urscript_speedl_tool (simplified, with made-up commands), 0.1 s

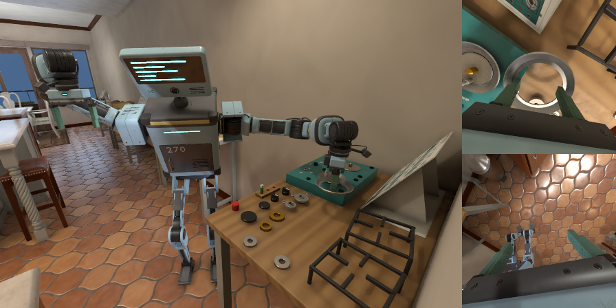R -548 147 724, 0 100 0, -100 0 -6, 110. L 381 392 690, 0 100 -1, -47 -1 -88, 71. Base. Camera 1343, -1 35 94, 100 2 0

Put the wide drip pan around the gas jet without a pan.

right: speedl(in_tool([0.000, 0.000, 0.000, 0.00, 0.00, 0.00]), a=5)
right: rq_move(0)
left: speedl(in_tool([0.052, -0.244, -0.058, 0.05, -0.04, -0.09]), a=5)
left: rq_move(83)
set_base([0.000, 0.000, 0.00])
